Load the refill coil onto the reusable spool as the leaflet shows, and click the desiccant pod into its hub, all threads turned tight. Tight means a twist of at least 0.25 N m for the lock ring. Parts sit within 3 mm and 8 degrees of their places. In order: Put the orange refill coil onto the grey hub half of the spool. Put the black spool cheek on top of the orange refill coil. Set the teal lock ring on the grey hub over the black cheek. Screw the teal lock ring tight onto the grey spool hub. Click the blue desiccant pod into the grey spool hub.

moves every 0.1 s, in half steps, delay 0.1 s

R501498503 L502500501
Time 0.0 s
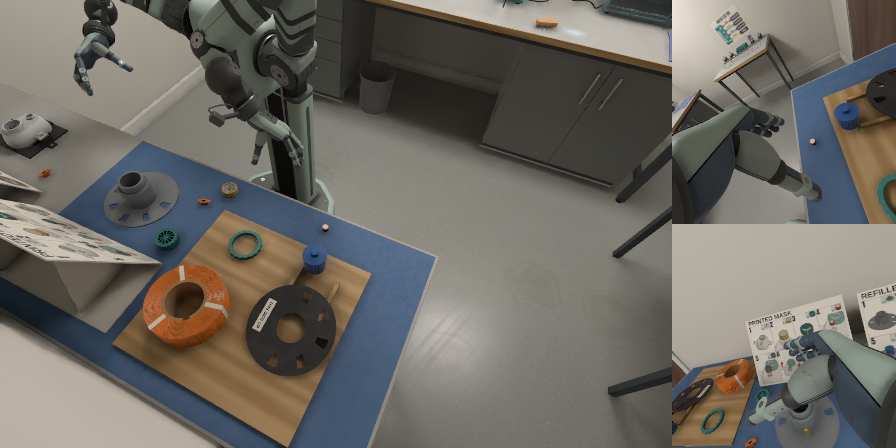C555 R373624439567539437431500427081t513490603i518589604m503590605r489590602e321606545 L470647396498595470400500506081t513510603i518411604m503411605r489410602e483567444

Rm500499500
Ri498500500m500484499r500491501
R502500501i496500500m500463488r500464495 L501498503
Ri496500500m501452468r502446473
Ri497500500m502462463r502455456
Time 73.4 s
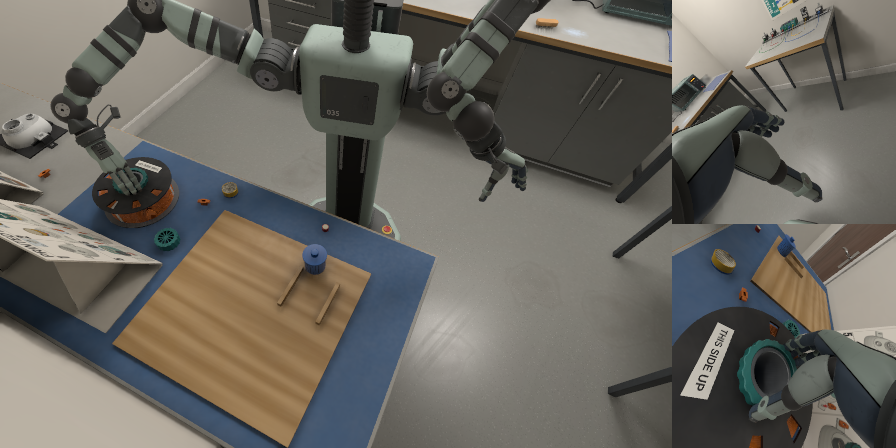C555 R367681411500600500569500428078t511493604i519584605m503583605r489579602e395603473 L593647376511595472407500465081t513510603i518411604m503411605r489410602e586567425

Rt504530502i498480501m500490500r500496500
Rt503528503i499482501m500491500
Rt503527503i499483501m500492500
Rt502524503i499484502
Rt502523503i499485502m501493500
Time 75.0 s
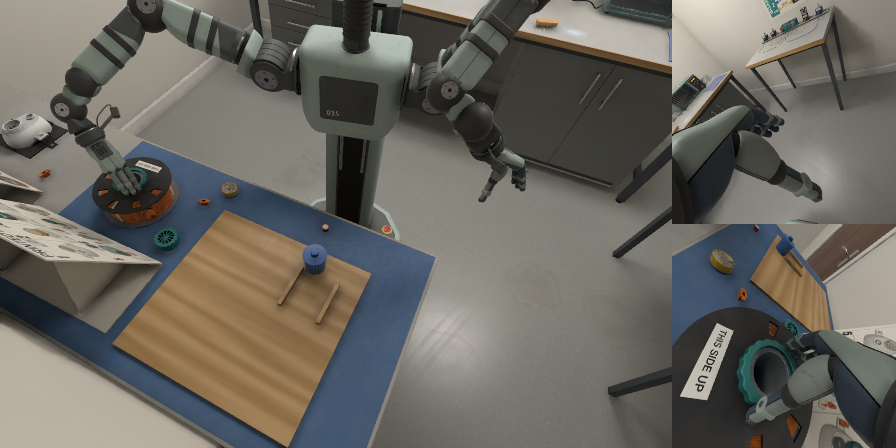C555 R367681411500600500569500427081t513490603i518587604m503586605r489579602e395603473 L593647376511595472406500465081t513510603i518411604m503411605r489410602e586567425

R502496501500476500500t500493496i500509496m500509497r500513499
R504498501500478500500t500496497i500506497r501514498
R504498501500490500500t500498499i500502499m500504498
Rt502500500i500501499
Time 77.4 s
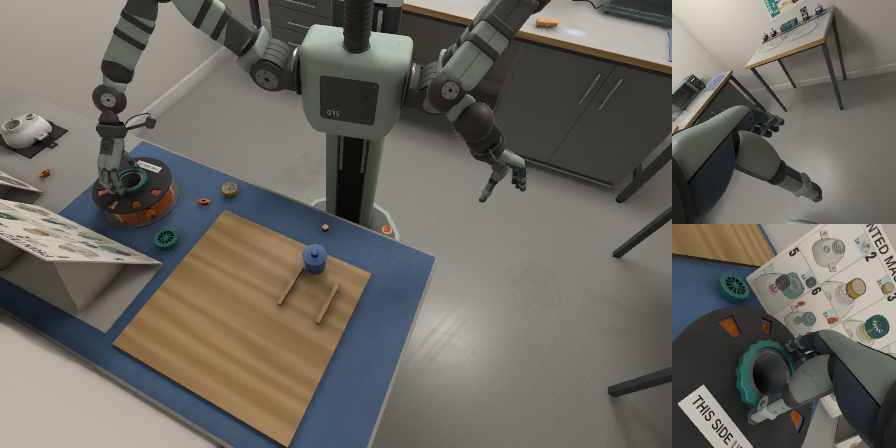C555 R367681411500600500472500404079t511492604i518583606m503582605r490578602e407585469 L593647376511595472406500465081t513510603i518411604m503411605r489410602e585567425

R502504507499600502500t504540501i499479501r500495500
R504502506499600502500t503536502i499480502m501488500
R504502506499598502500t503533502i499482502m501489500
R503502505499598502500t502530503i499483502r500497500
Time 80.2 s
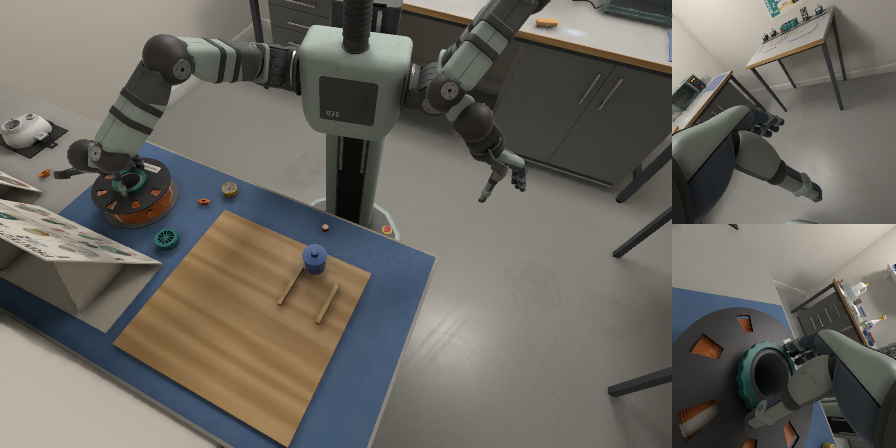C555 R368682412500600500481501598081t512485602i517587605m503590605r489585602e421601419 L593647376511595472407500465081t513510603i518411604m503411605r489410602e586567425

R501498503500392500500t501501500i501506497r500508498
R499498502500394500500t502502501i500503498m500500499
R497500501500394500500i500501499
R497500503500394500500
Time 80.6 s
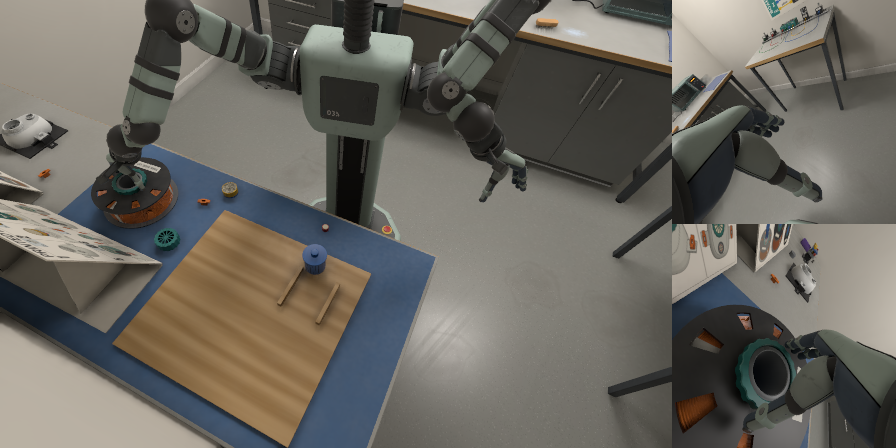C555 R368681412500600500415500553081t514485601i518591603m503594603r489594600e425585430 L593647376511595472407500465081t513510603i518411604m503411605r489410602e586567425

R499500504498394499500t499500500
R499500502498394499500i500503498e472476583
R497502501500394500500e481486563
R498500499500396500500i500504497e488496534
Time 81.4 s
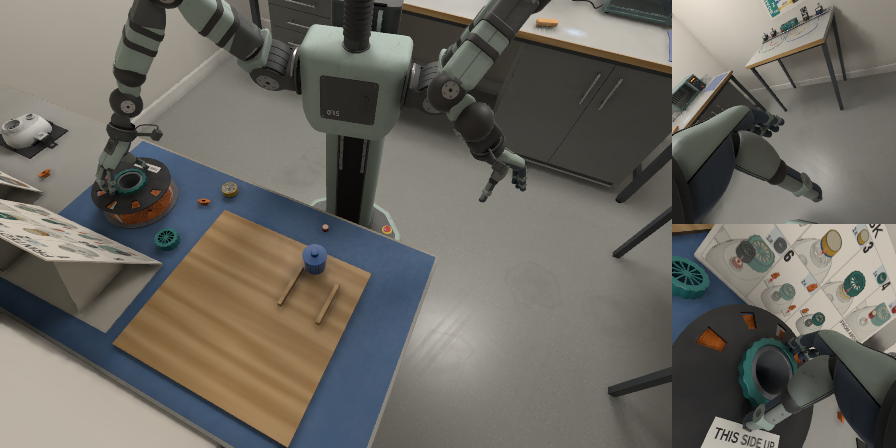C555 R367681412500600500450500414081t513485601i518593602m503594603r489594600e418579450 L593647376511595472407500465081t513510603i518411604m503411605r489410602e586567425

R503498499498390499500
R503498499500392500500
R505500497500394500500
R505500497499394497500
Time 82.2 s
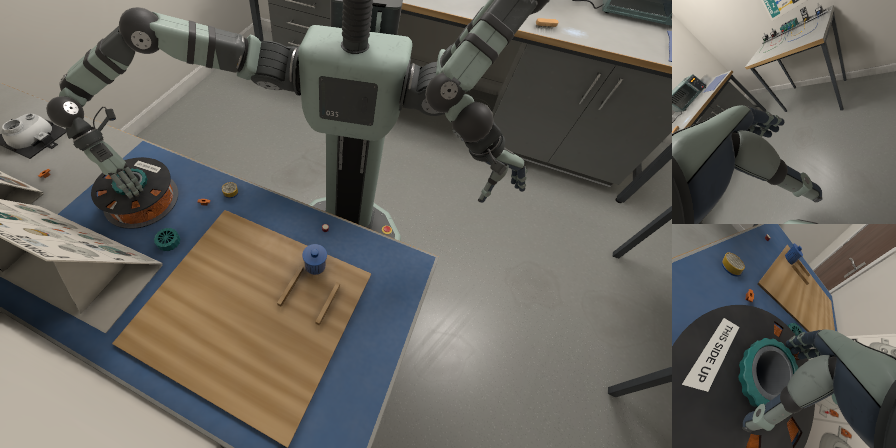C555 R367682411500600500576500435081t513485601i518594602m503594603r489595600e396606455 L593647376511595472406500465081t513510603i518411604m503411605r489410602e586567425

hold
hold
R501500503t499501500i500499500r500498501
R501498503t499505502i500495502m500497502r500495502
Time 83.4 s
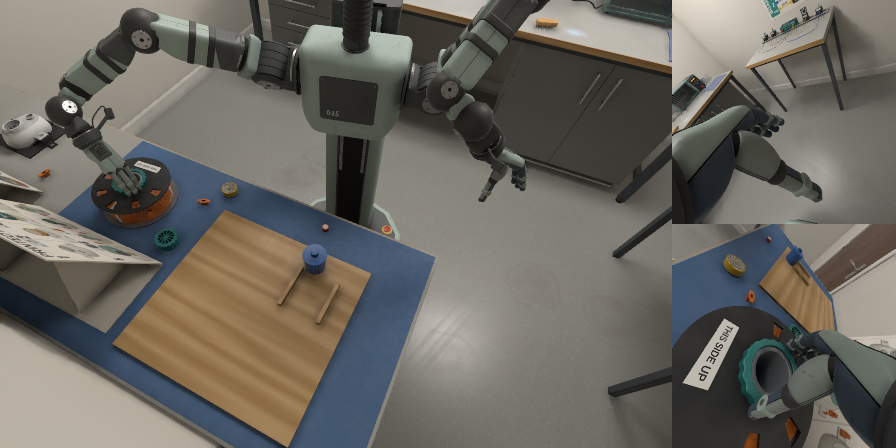C555 R367681411500600500576500435080t512495605i517587605m503586605r489586602e395606456 L593647376511595472406500465081t513510603i518411604m503411605r489410602e586567425

R504504499500566500500r500494500
R502502501500590500500
R501502503502598501500
R501502503502600501500
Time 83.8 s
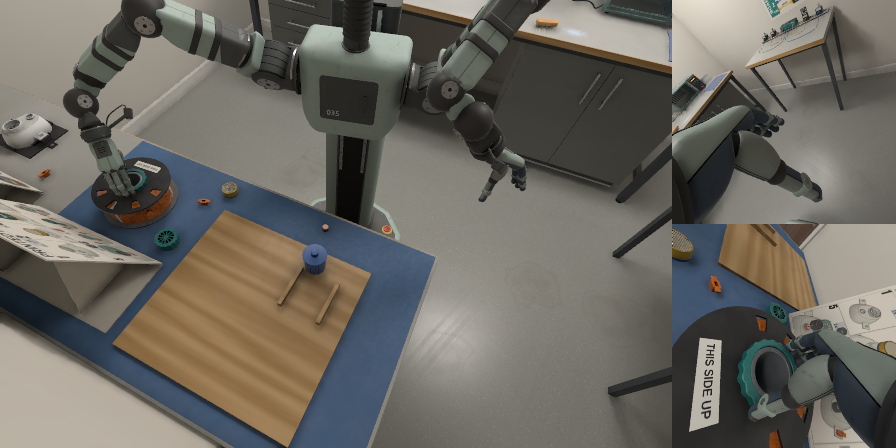C555 R367681411501600500536500407079t512494604i518586605m503585605r489580602e401596454 L593647376511595472406500465081t513510603i518411604m503411605r489410602e586567425

R501502504499600502500
R501502504499600502500
R501504504502600501500
R501502504502598501500
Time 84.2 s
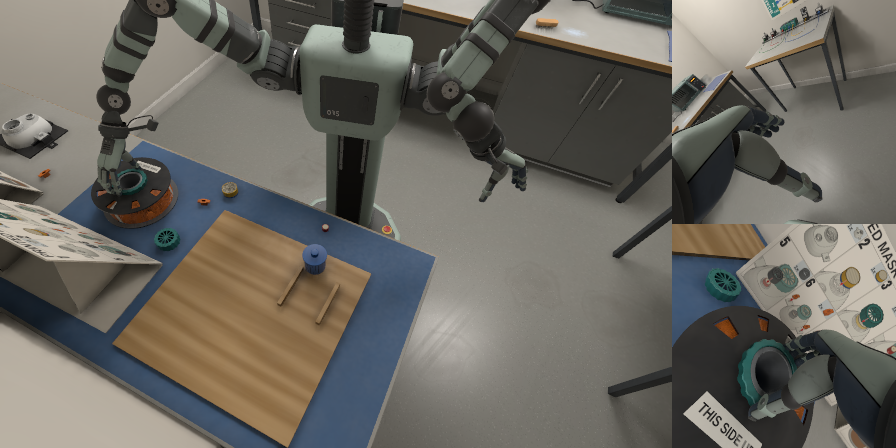C555 R367681412501600500462500407079t512494604i518586605m503585605r489580602e413583449 L593647376511595472407500464081t513510603i518411604m503411605r489410602e585567425

R503502505502598501500t503540499i499477502m501488500
R503502505501598503500
R501502504501600503500
R501502504502600501500
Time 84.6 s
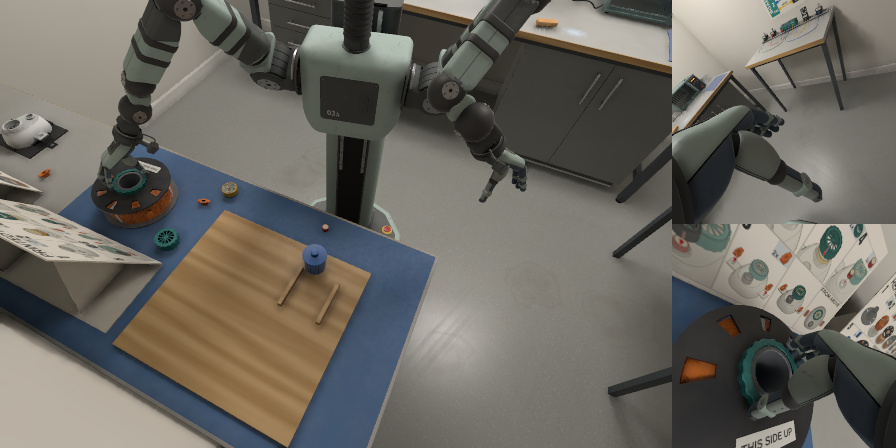C555 R367682412501600500410501457079t512494605i518586605m503585605r489580602e428578436 L593647376511595472407500465081t513510603i518411604m503411605r489410602e585567425

R501502504502598501500t502538500i498479503m500489500
R501504504501598503500t502537500
R499504504501600503500t502536500
R499504504502600501500t502537500i499479503
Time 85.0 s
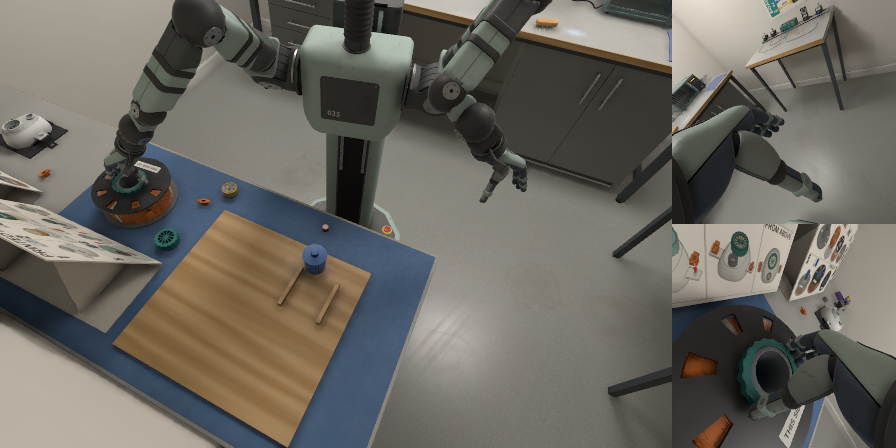C555 R368682412501600500404501529079t513494605i518586605m503585605r489580602e439583422 L593647376511595472407500465081t513510603i518411604m503411605r489410602e586567425

R499504504502600501500
R499504504502600501500
R499504504502600501500
R499504504502600501500
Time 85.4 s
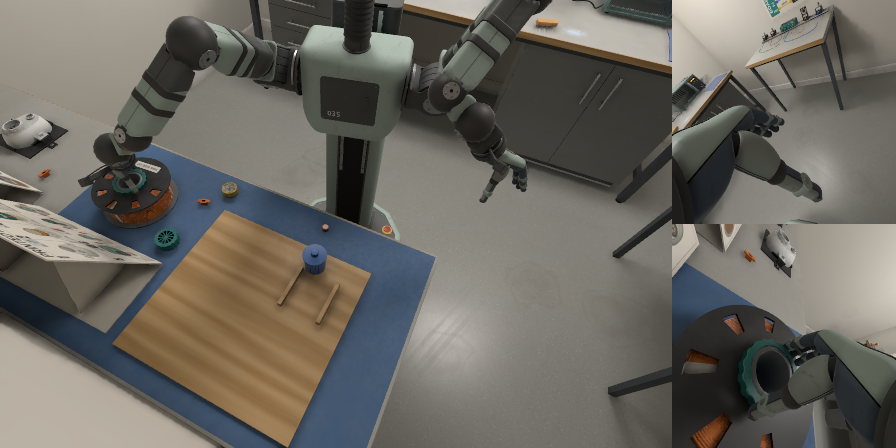C555 R368682411501600500450501587079t512494605i518586605m503585605r489580602e435591417 L593647376510595472406500465081t513510603i518411604m503411605r489410602e586567425

R501506504502598501500
R501506504502574501500
R501504504500534500500
hold
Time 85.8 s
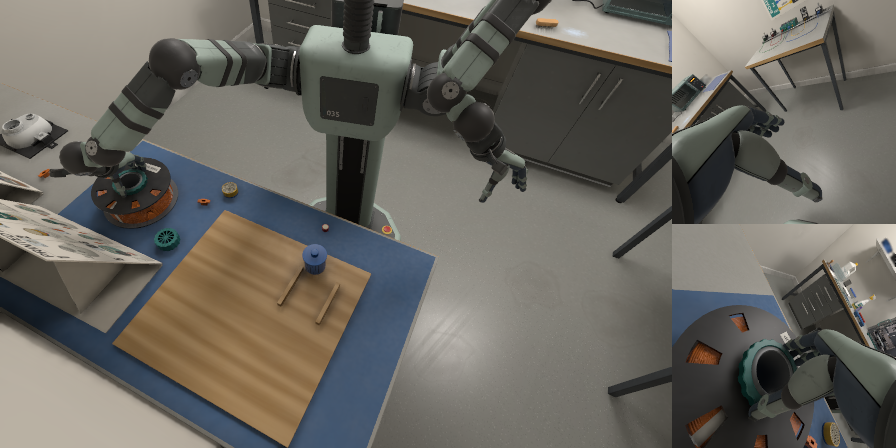C555 R368682411500600500508500600079t511494604i518586605m503585605r489580602e424601416 L593647376511595472406500465081t513510603i518411604m503411605r489410602e586567425

Rt504538500r500494501
R501500503500500500500t504536501
R501498503t501517502i499490502m500495500r500498500
R501498504503500499500t499500500i501500500m500501500r500502500
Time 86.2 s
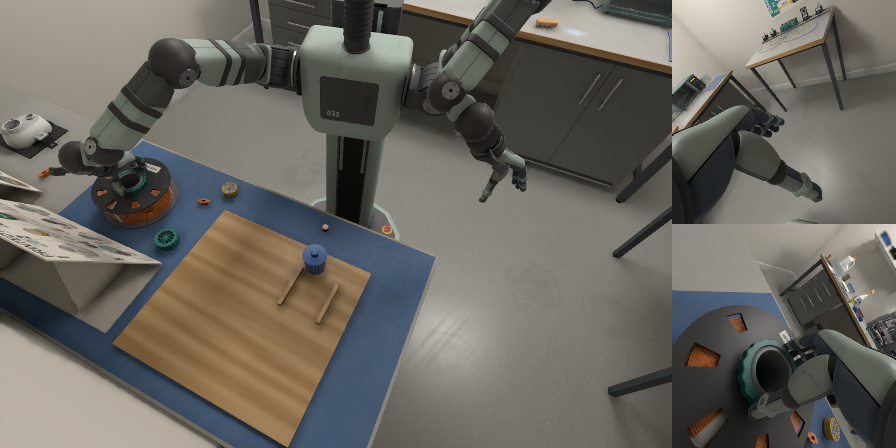C555 R368682411500600499509501600079t513494605i518586605m503585605r489579602e424601417 L593647376511595472406500465081t513510603i518411604m503411605r489410602e586567425

R500498506t499500500i500501500
R501496504t499500500r500503500
Ri500501500m500501500
Rt500501500i500501499m500502500r500503500
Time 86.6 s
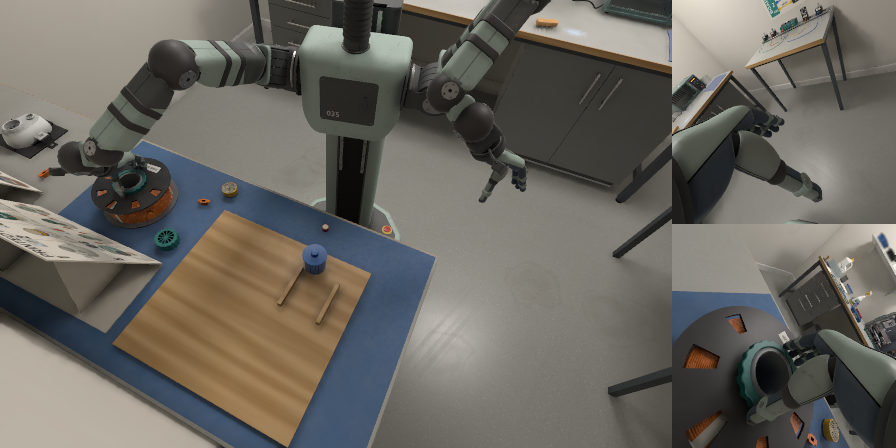C555 R368682411500600500509500600081t512491604i518588605m503586605r489581602e424602416 L593647376511595472406500465081t513510603i518411604m503411605r489410602e586567425

R501498504500474500500t500497499i500505498m500506499r500506500
R501498504500432500500t500494497i500506497m500508498r501511498
R503496505498406499500t500494497r501511497
R503496505498400499500
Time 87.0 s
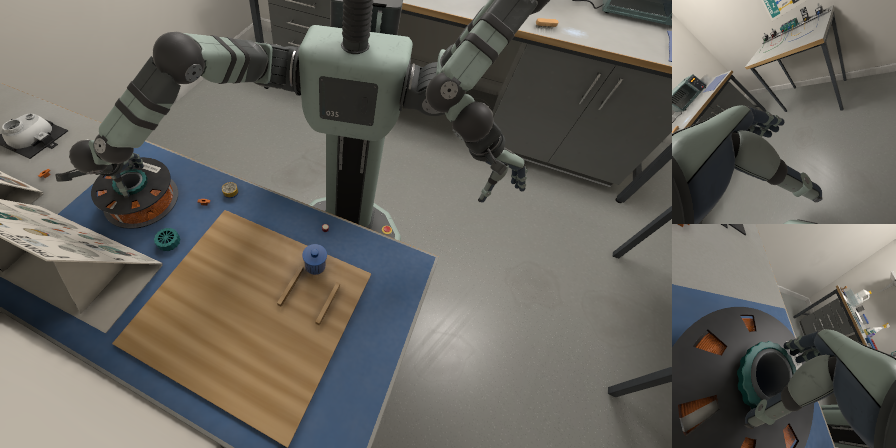C555 R368682412501600500475500597081t512487602i518590604m503592604r489589602e428598416 L593647376511595472406500465081t513510603i518411604m503411605r489410602e586567425

R501498504500400500500t500499499
R497498501500400500500
R497500501498400499500
R497500501498400499500e509468529
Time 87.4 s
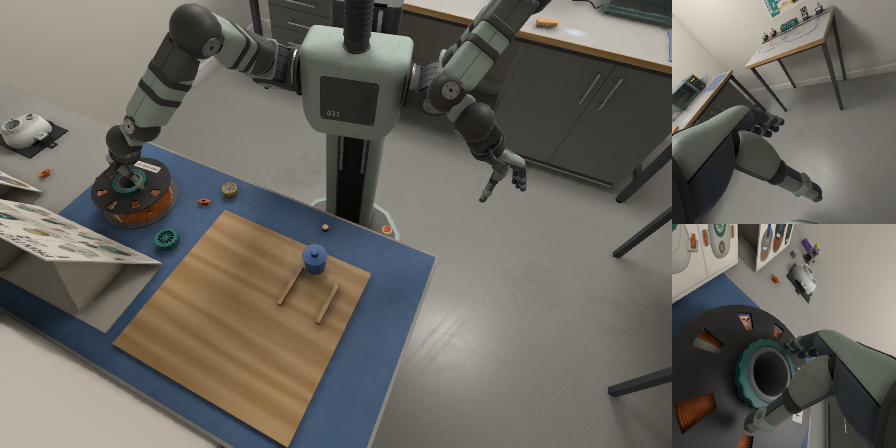C555 R368682412501600500415501552081t512485601i518590604m503595603r490594600e438587419 L593647376511595472407500465081t513510603i518411604m503411605r489410602e586567425

R497500501498400499500
R497498501498400499500t501500500
R497500501500398500500
R497500501500398500500
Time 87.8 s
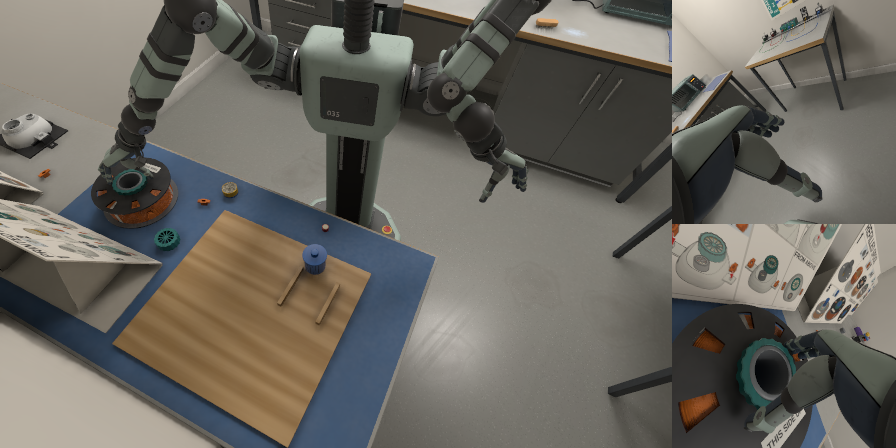C555 R367682412501600500402501479081t512485601i518590604m503595603r490595600e436580429 L593647376511595472406500465081t513510603i518411604m503411605r489410602e586567425

R498500499498400499500
R499500497498398499500i500503498
R499500497498398499500i500503498
R501500498498398499500i500503498
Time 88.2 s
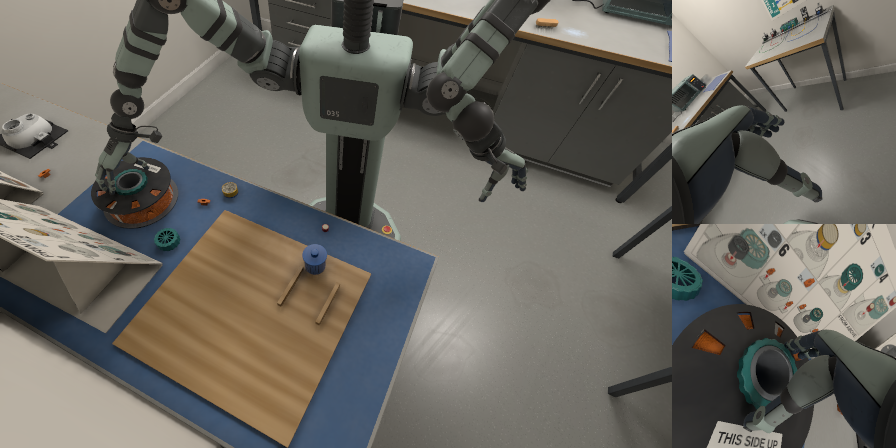C555 R367682412501600500444501417081t513485601i518591604m503595603r490595600e420579445 L593647376511595472406500465081t513510603i518411604m503411605r489410602e586567425

R503498497498398499500i500503498
R503498497498398499500i500503498
R503498499500398500500
R504498499498400499500
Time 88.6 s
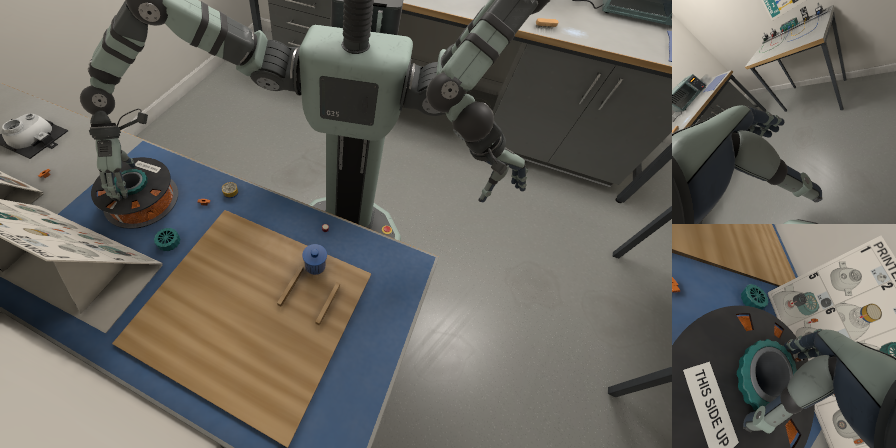C555 R367682411501600500519500402081t513485601i517590604m503595603r490595600e407589453 L593647376511595472406500465081t513510603i518411604m503411605r489410602e586567425

R504498499498400499500
R504500499500400500500
R504500501500400500500e459590509
R503496503500402500500
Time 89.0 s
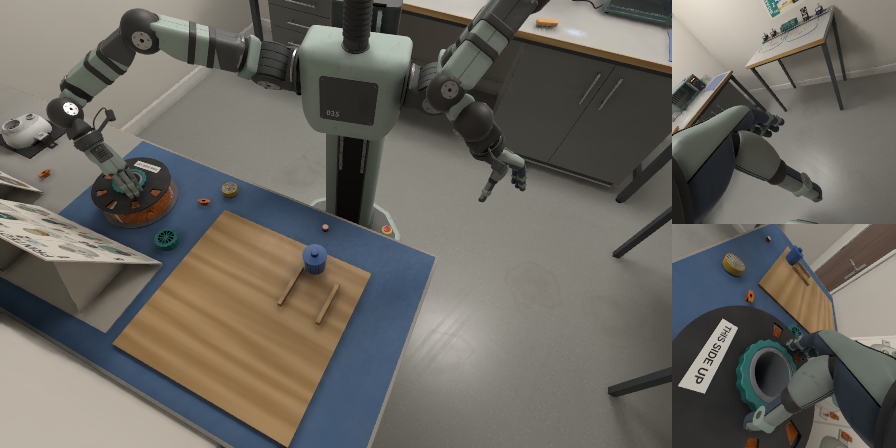C555 R367682411500600500582500443081t513485601i517590604m503595603r490595600e395606455 L593647376511595472406500465081t513510603i518411604m503411605r489410602e586567425

R505492504500402500500
R505494504500400500500
R506496500501426498500
R506496500501466498500
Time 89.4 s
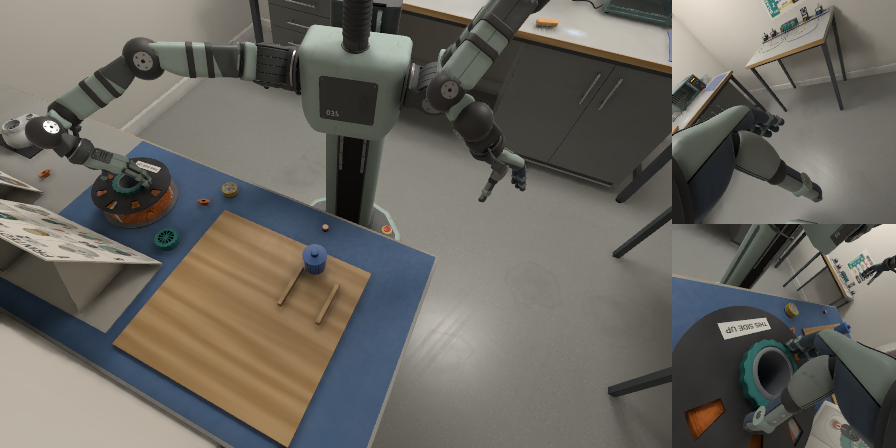C555 R367682411500600500599500512081t513485601i517590604m503595603r490595600e392620451 L593647376511595472406500465081t513510603i518411604m503411605r489410602e586567425

hold
R503498503
Rt500499500i500502499m501498501
R504496501499502502500t500503502i500495502m501495502r500497502
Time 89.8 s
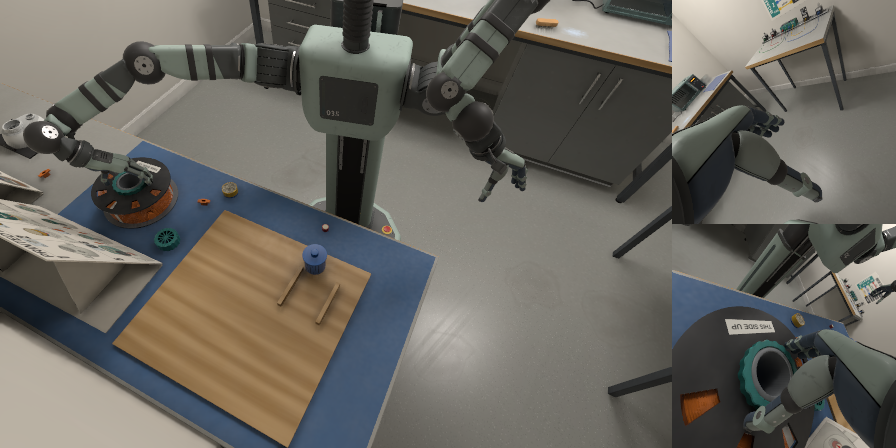C555 R367682411501600500598499520081t513485601i517590604m503595603r490595600e393621449 L593647376511595472406500465081t513510603i518411604m503411605r489410602e586567425

R504494499t500506503i500494502m500491502r500493503
R504494501499500502500t500509504m500494501r500490502
Rt500508503i501500500m500495501r500495501
Rt500503501i500501500m500495500r500496500
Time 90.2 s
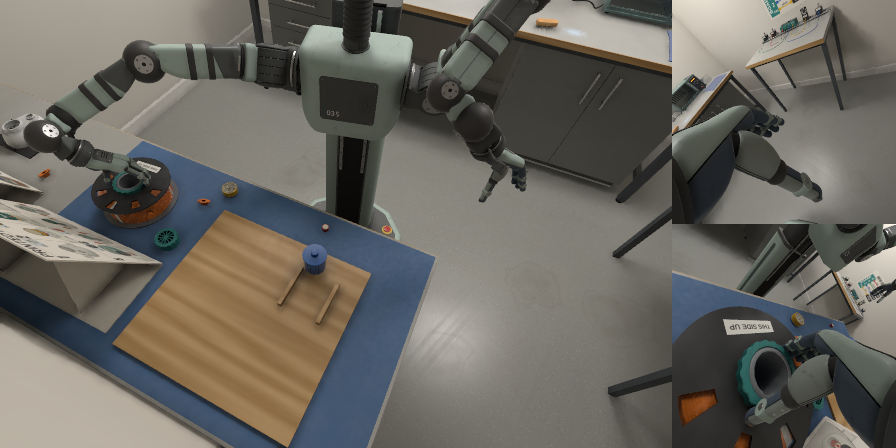C555 R368681411500600500598500520081t513491604i517586605m503587605r490587602e393620449 L593647376511595472407500465081t513510603i518411604m503411605r489410602e586567425

R502500501t500499499i500499500m500499500r500496500
Rt500513502i500490502m500496500r500495500
R504502501t500529503i499482503m500492501
R501502503500526500500t501539501i499478503m500488501
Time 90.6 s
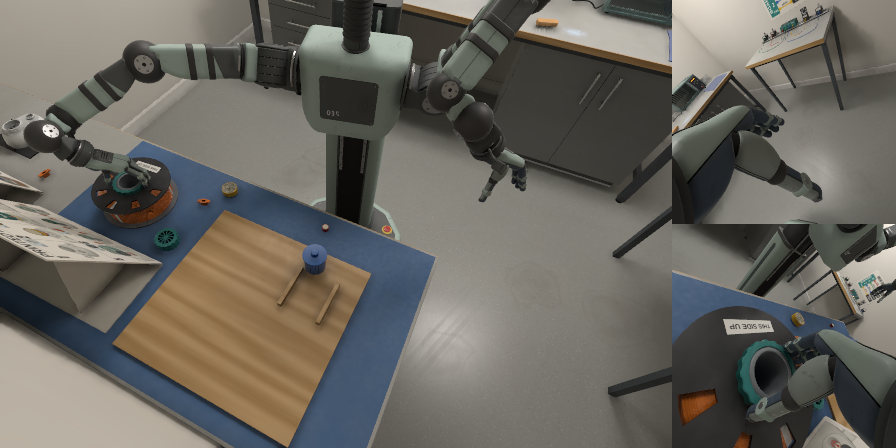C555 R368681411500600500598500520080t513493604i518585606m503585605r490582602e393620449 L593647376511595472406500465081t513510603i518411604m503411605r489410602e586567425

R499504502499564502500t501537501i499480502m500490500
R499506502499590502500t502539501i499478501m500488500r500496500
R499506502498598499500t502540500i499477501m500488499
R499506502499598497500t502537501i499479501m500489500
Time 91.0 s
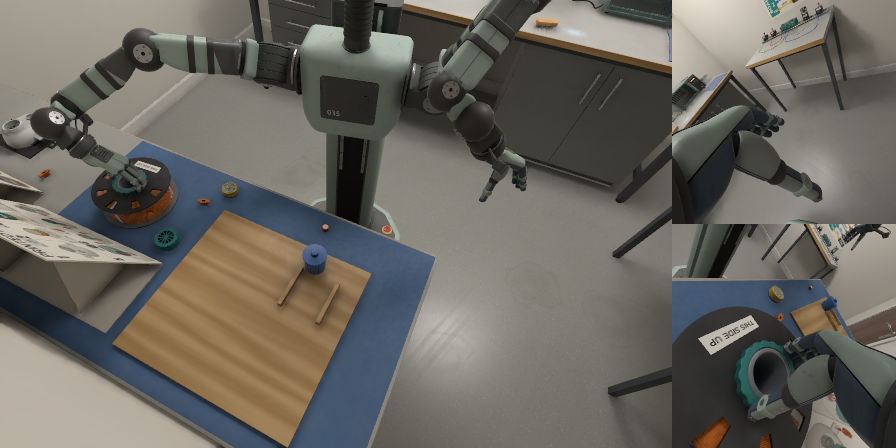C555 R367681411498600500596501471077t512494604i518583606m503582606r490580602e392617454 L593647376511595472407500465081t513510603i518411604m503411605r489410602e586567425

R499504502501598498500
R499502504499598497500t502537501i499480501m500490500
R500502506498598499500t502535502i499482501m500491500
R500502506498598499500t503532502i499484501m500492500
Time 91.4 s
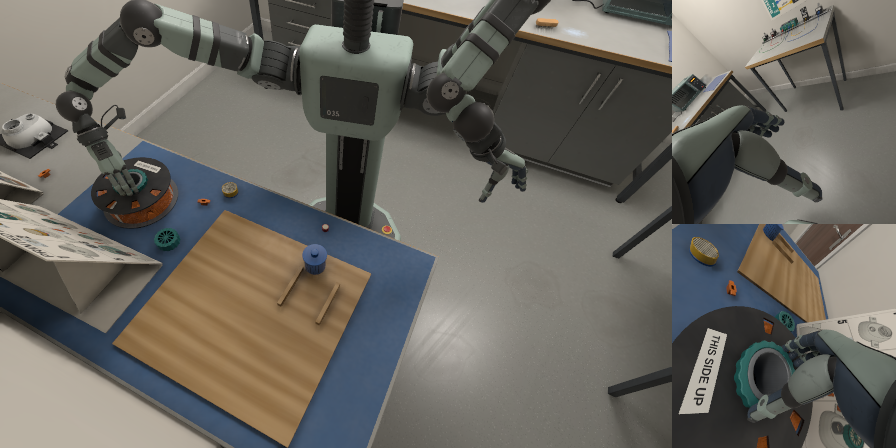C555 R367681411499600500552501414077t512493604i518583606m503582606r490578602e399600452 L593647376511595472407500465081t513510603i518411604m503411605r489410602e585567425

R500502506498598499500t504531502
R500504506496598499500t504530503
R502502507496598499500i499484502
R502502507498598499500t504528503i499485502m501492500
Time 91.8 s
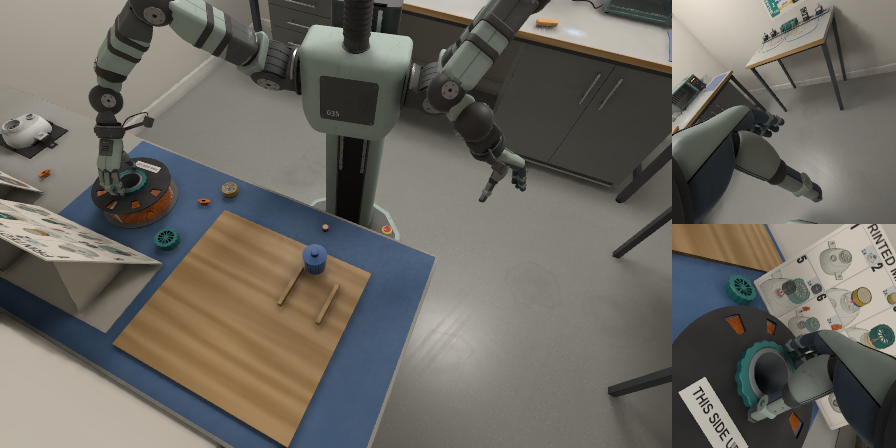C555 R367681411499600500481500402078t512493604i518583605m503582605r490578602e411586447 L593647376511595472407500465081t513510603i518411604m503411605r489410602e585567425

R504502508498598499500t504529503
R504502508497596501500t503531502i499483501m501491500
R504504506497574503500t503531502i498481502m500490500
R504504506497548503500t502532502
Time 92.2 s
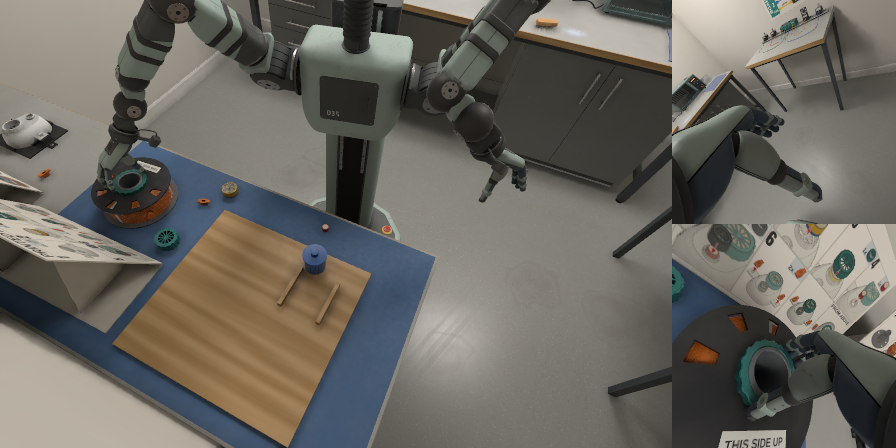C555 R367681412500600501422501437077t513494605i518584605m503583605r490578602e425579437 L593647376511595472406500465081t513510603i518411604m503411605r489410602e585567425

R503502505497536501500
R503502505497534501500t502531502r500495500
R503504503499534502500
R503504503499532502500t501532502r500497500
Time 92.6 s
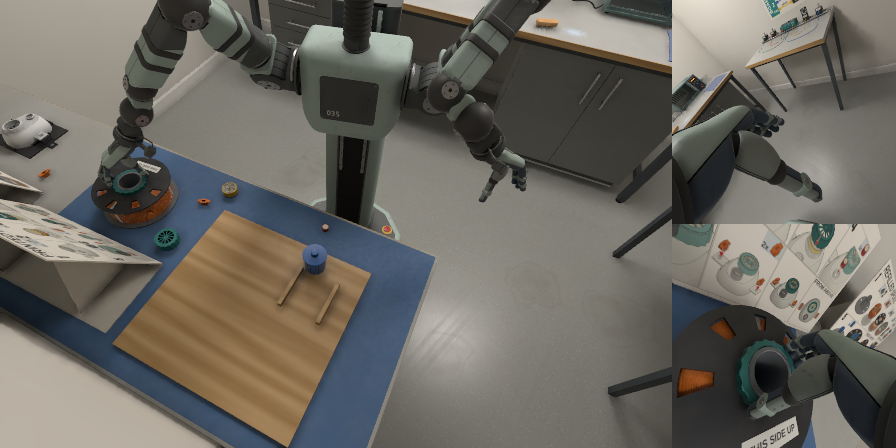C555 R367682412501600500408501461078t514494605i517584605m503583605r490576602e432580431 L593647376511595472406500465081t513510603i518411604m503411605r489410602e586567425

R503504503499524504500r500502500
hold
hold
Rt501533501i499480501m501489500r500497500
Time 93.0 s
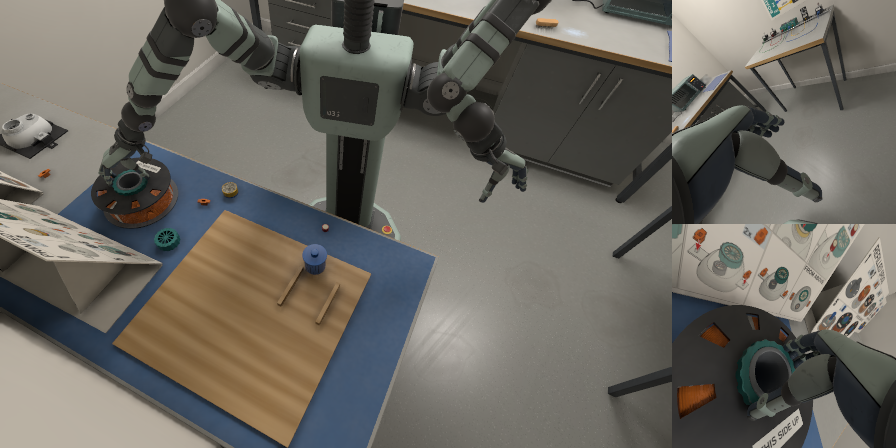C555 R367682412500600500403500474078t513494605i517584605m503583605r490578602e436581427 L593647376511595472406500465081t513510603i518411604m503411605r489410602e586567425

Rt502545498i499473500m501485499r500495500
R501506504t502547498i499472501
R503508505t502548497i499472500m501485499r500499500
Rr500502500
hold
Rm501485500r500498501
R501508503t502547498r500495501
hold
R503508503499514502500
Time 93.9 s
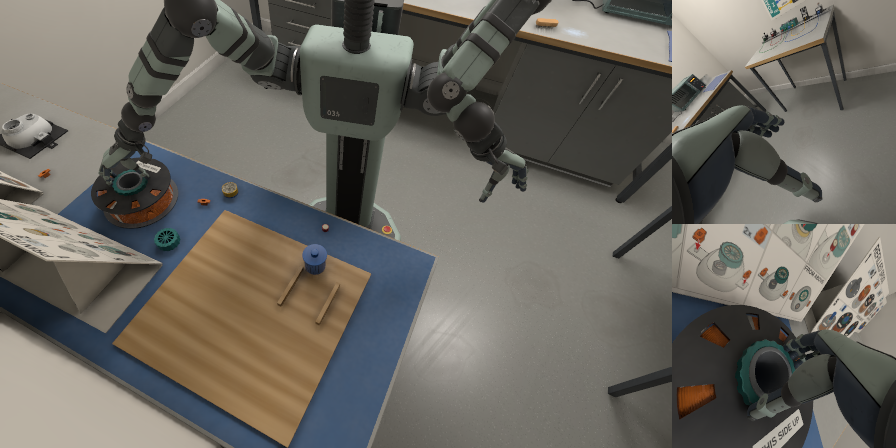C555 R367682412500600500403500474077t513494605i517584605m503582605r489576602e436581427 L593647376511595472406500465081t513510603i518411604m503411605r489410602e586567425

R503508503499534502500
R503508503499544502500
R503508503499546502500t501547498r501498500
R503508503499546502500
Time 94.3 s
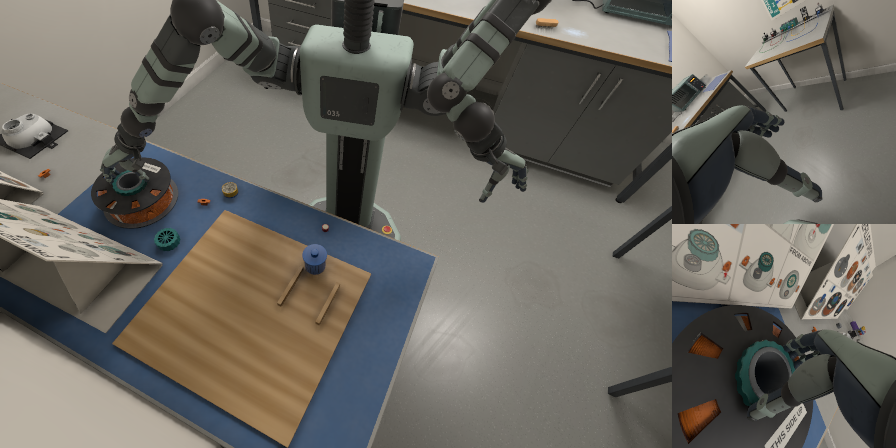C555 R367682412501600500400501498077t513493604i517583605m503582605r489576602e439582423 L593647376511595472406500465081t513510603i518411604m503411605r489410602e586567425

R503508503499546502500
R503510505499548502500
R504510506501548504500t507547498r500494500
R505510504501538504500
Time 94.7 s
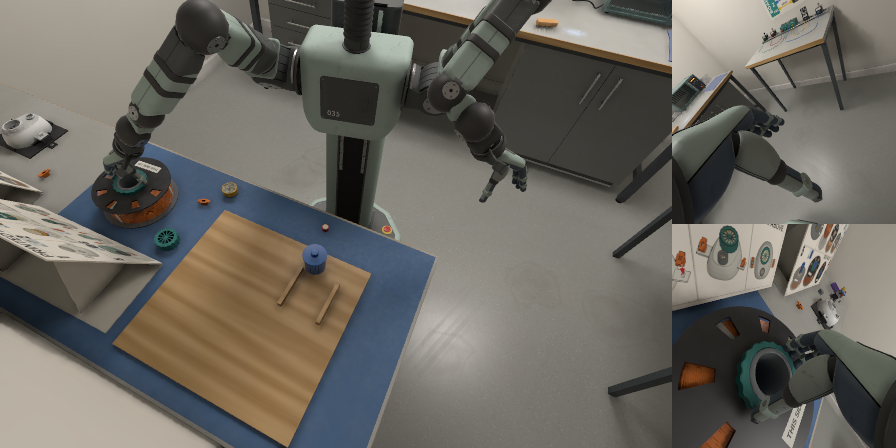C555 R367682412501600499405501532076t509494604i518583605m504582605r490576602e441585420 L593647376511595472407500465081t513510603i518411604m503411605r489410602e586567425

R503508503501526503500
R503508505501520503500t510547498r500498500
R504510506501518503500
R505510504503518503500t514547498
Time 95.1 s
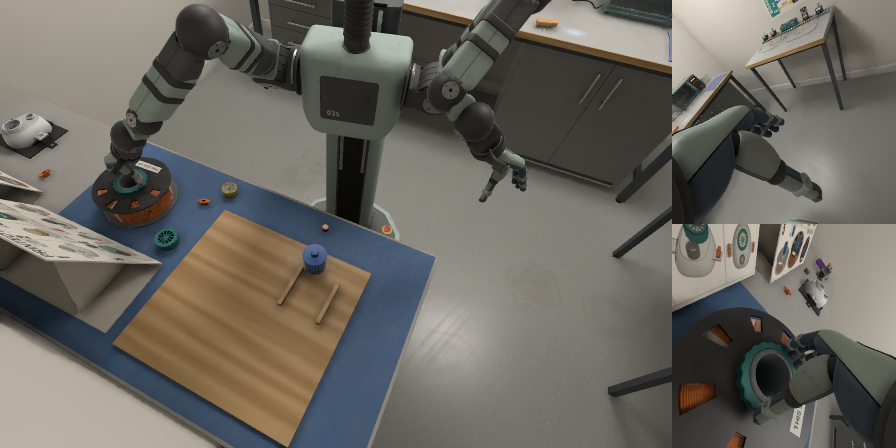C555 R367682412501600499412502548076t506494604i519582605m504582606r490576602e441587418 L593647376511595472406500465081t513510603i518411604m503411605r489410602e586567425

R500500500500498500500
Rt516547498r499497500
hold
Rt503540495i500476499r500497500
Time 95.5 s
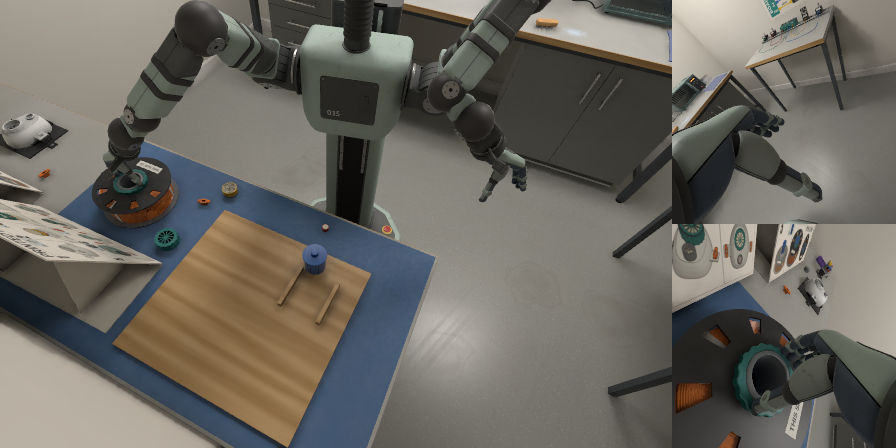C555 R367680412502600498412503548055t514508607i517574606m503577606r489574602e441586419 L593647376510595472406500465081t513510603i518411604m503411605r489410602e586567425

R500516500t500526495i500487499m500491499
Rt499519496i500491499m500499499r501499500
R494508506t500505499i500504500m500506500r500505500
R496496507t500475500i501523499m500517499r500515499
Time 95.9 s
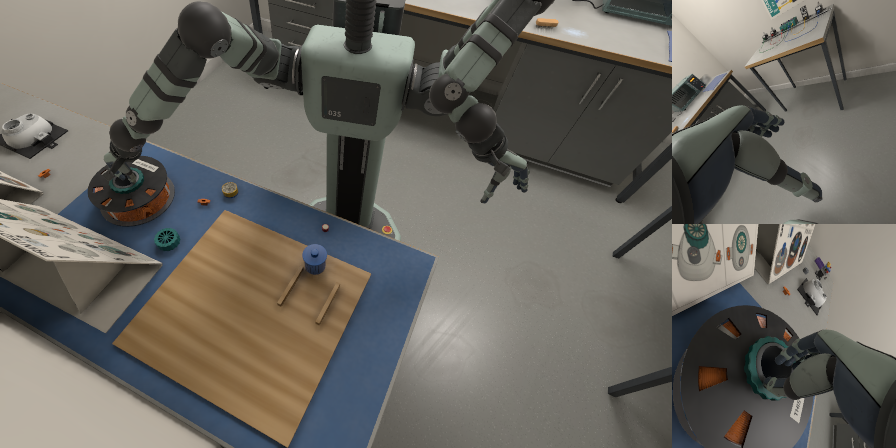C555 R368680411501600498412502548025t513527605i517559605m504569605r489572602e441586419 L594647376510595472407500464081t513510603i518411604m503411605r489410602e586567425

R497494508t500462497i501533496m500524498r500520498
R501494503t499459494i501528495m500521497r500519497
Rt499474494m500515497r500511497
Rt499488496m500505498
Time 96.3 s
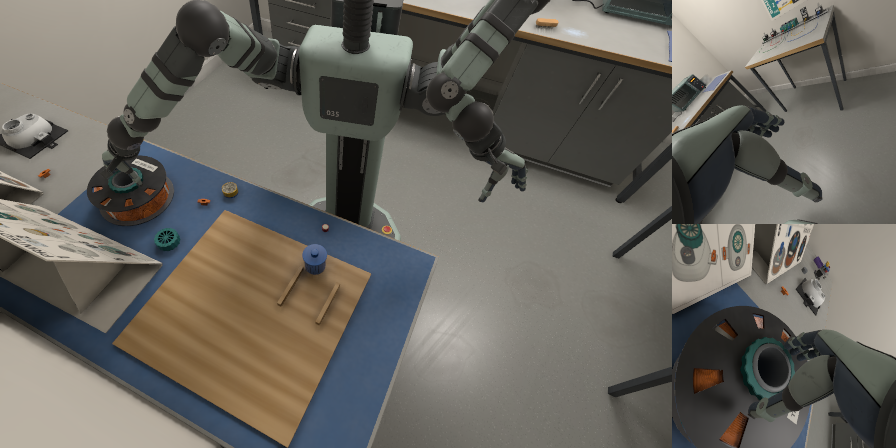C555 R367679412501600499413502549081t513490603i518592602m503593603r489593600e442585419 L593647376511595472406500465081t513510603i518411604m503411605r489410602e585567425

Rt500497498
hold
R501486503
R501470503
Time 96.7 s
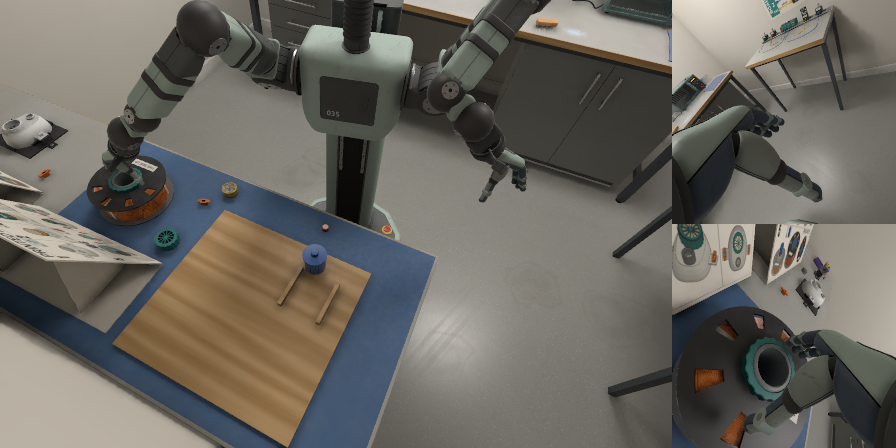C555 R367679412501600499413502549081t513484600i518595601m503596602r489596599e442585419 L593647376511595472406500465081t513510603i518411604m503411605r489410602e586567425

R501462503
R501464503
R501478503
R500492500
